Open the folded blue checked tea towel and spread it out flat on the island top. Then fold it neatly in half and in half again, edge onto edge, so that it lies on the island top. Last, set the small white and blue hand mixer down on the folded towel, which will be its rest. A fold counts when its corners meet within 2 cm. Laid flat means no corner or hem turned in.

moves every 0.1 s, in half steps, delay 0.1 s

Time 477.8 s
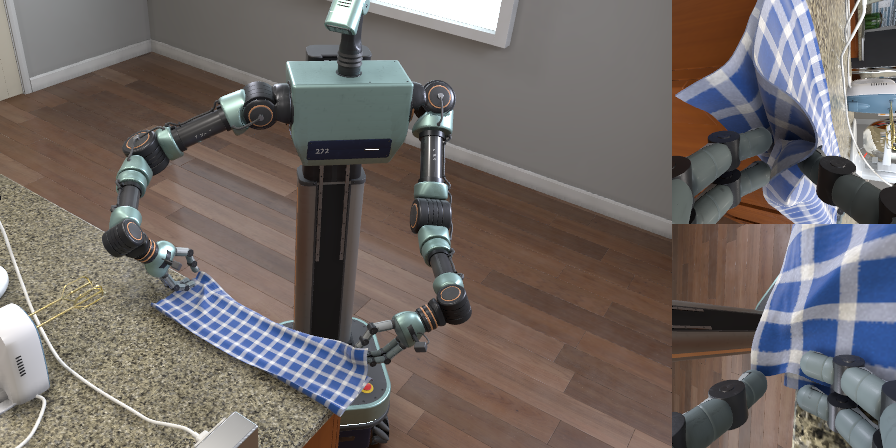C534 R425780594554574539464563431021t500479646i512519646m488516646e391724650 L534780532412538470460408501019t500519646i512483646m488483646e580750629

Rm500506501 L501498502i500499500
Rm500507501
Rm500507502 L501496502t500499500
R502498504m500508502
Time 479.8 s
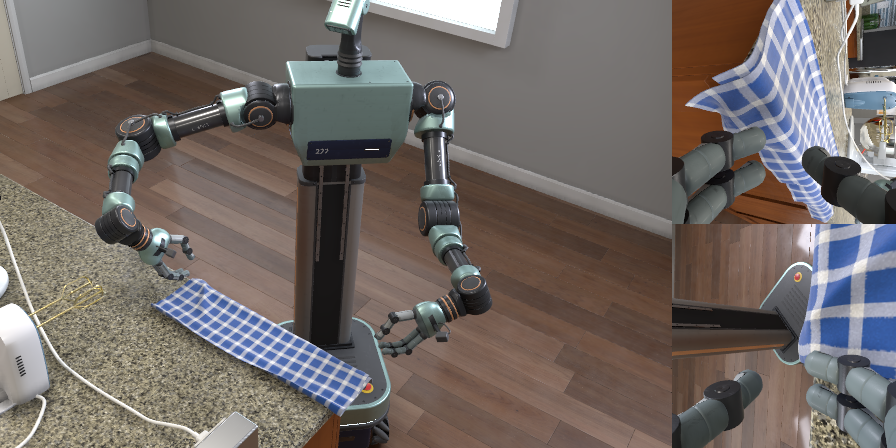C534 R423771593554574539464563431026t500478646i512521646m488521647e388713649 L545776536412538470460408501022t500520645i512481646m488481646e586754633

hold
hold
hold
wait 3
R511496490492500506500
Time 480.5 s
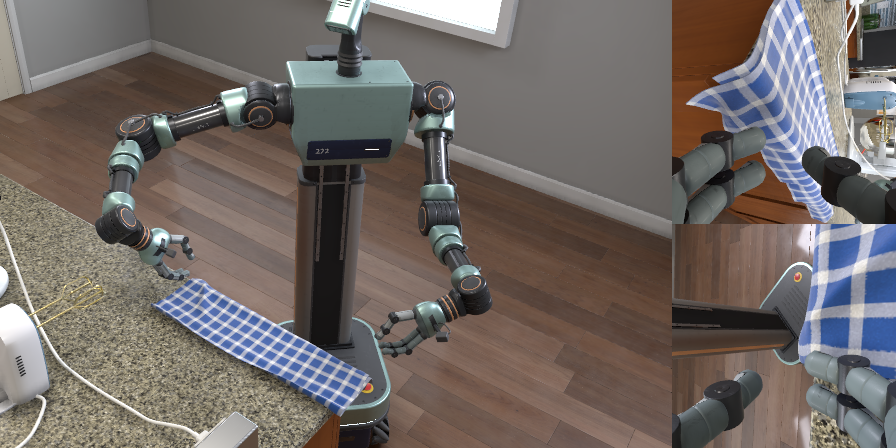C534 R423771593554574539464563431026t500478646i512521646m488521647e388713649 L545776536412538470460408501022t500520645i512481646m488481646e586754633

R524496475484498512500
R533494464476498519500
R538496459472500520500
R539498457469500519500
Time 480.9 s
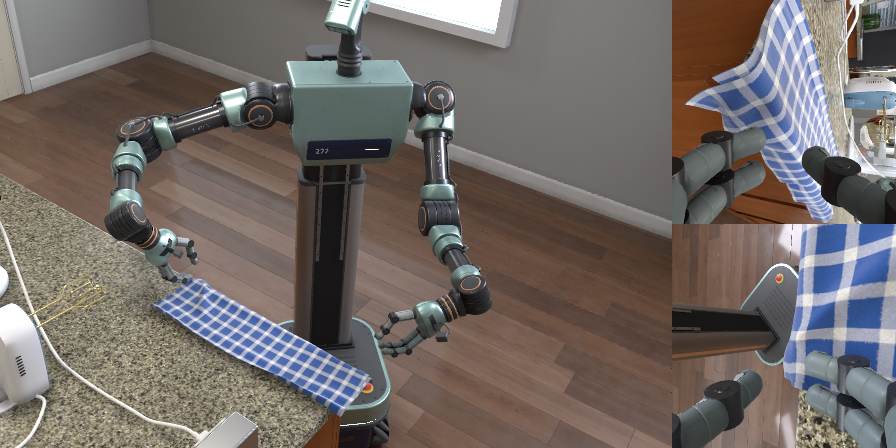C534 R427771588547582531460552425026t500478646i512521646m488521647e388714648 L545776536412538470460408501022t500520645i512481646m488481646e586754633

R539500457468500518500
R540504454468500518500
R541508451468500518500 L502498504
R539512452470502521500
